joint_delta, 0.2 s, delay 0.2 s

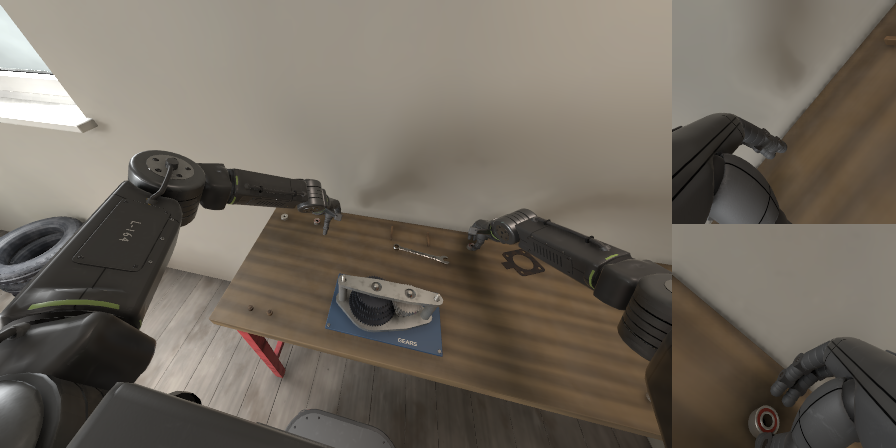R joints 76 35 -103 53 71 -33 36, 692 -295 848, 0 0 -100, 100 -3 0, 30, tips 12 18 105, 20 61 106, 6 60 105, -8 33 56, -18 33 50. L joints 90 30 -122 76 61 -32 60, 648 157 876, 1 0 -100, -98 20 -1, 81, tips 13 10 103, 20 -86 105, 5 -90 105, -9 -33 56, -18 -32 51. Torso joints 753. Base. Camera 133 18 1424, 67 16 -72, 23 -97 0

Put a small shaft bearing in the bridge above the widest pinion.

R482488504475502515491487t501506500i500493500m500493500r500501499l499501499 Lt500500500i500497499m500500500r500500500l500499499 B500500500
